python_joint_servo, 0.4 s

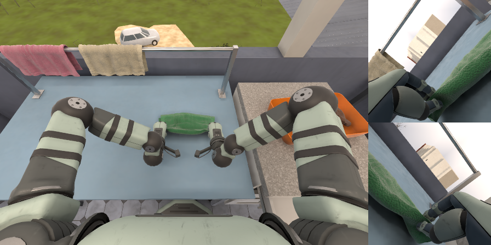R joints 95 21 34 120 14 85 -24, 483 -123 847, 49 0 -87, 87 -2 49, 0, tips 15 31 104, 18 44 106, 7 44 105, -10 38 100. L joints 86 19 53 115 58 86 3, 488 93 847, 49 -1 -87, -87 1 -49, 1, tips 14 -31 104, 18 -46 106, 4 -44 106, -10 -36 100. Torso joints 757. Base. Head 0 57. Camera 125 0 1476, 54 0 -84, 0 -100 0
right.servo_j([1.661, 0.365, 0.598, 2.093, 0.252, 1.485, -0.426])
right.gripper.move(0.000)
right.move_thumb(0.015, 0.031, 0.104)
right.move_index(0.018, 0.044, 0.106)
right.move_middle(0.007, 0.044, 0.105)
right.move_ring(-0.010, 0.038, 0.100)
left.servo_j([1.496, 0.331, 0.921, 2.001, 1.011, 1.493, 0.045])
left.gripper.move(0.001)
left.move_thumb(0.014, -0.031, 0.104)
left.move_index(0.018, -0.046, 0.106)
left.move_middle(0.004, -0.044, 0.106)
left.move_ring(-0.010, -0.036, 0.100)
torso.move(0.757)
base.move(0.000, 0.000, 0.000)
head.move(0.000, 1.000)

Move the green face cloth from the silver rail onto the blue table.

right.servo_j([1.598, 0.273, 0.516, 2.122, 0.228, 1.656, -0.339])
right.move_thumb(0.018, 0.066, 0.083)
right.move_index(0.016, 0.020, 0.094)
right.move_middle(0.004, 0.033, 0.099)
left.servo_j([1.347, 0.373, 0.967, 2.035, 0.988, 1.690, -0.034])
left.gripper.move(0.000)
left.move_thumb(0.018, -0.068, 0.082)
left.move_index(0.015, -0.021, 0.093)
left.move_middle(0.004, -0.031, 0.099)
left.move_ring(-0.010, -0.035, 0.099)
